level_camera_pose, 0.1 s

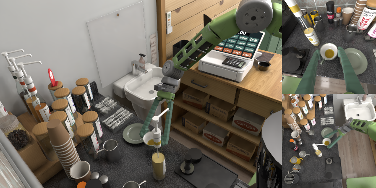R -10 770 677, -34 74 -57, -85 1 52, 84. Camera 844, -5 61 79, 100 9 0
R497692419466574443415501552084

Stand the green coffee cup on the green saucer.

R491692427458574448422500562074
